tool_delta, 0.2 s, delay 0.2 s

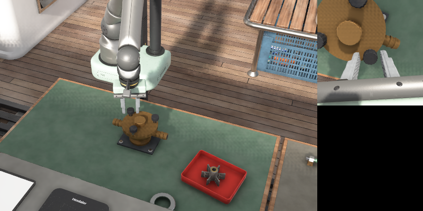R -91 969 1076, 0 100 0, -100 0 -6, 38. Camera 1081, 1 66 75, 100 -1 0

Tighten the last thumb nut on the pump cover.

R502500464501511489540
